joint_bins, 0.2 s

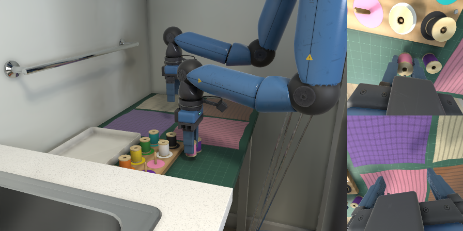R joints 1 9 98 0 -106 -1, 487 -226 112, 0 0 -100, 0 -100 0, 94. L joints -27 -8 104 0 -96 22, 354 76 45, 0 0 -100, -8 -100 0, 31. Torso joints 751. Base. Camera 180 846 437, 26 -90 -35, -96 -27 -3

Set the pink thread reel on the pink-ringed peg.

128 128 128 128 128 128 255 129 129 143 128 111 127 74 128 128 128 128
